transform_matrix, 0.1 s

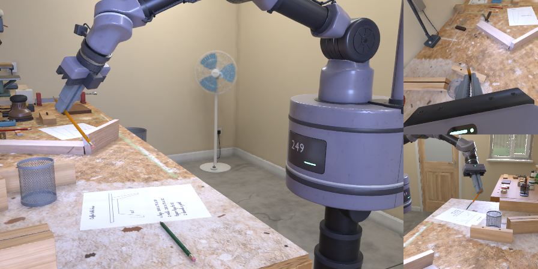R 744 -214 223, 37 -55 -75, -83 -56 1, 7. Camera 863 793 368, -43 -87 -22, -90 44 0
matrix: 0.423 -0.827 0.371 0.744 -0.615 -0.562 -0.553 -0.214 0.665 0.005 -0.747 0.223; gripper: 0.007

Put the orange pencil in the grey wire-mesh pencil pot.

matrix: 0.425 -0.765 0.485 0.787 -0.503 -0.645 -0.576 -0.194 0.753 0.001 -0.658 0.233; gripper: 0.000
